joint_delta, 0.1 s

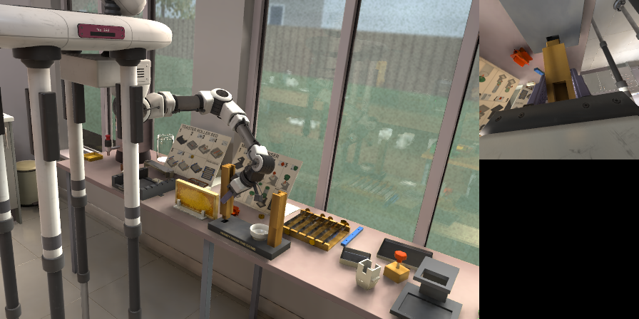R joints 13 94 115 104 -104 -100 155, 470 -279 127, -1 62 -78, -100 -1 0, 43. Torso joints 656. Base. Camera -623 -1099 733, 77 55 -31, 60 -79 8

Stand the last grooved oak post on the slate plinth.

R517503511494502491519488 T497 B500500500
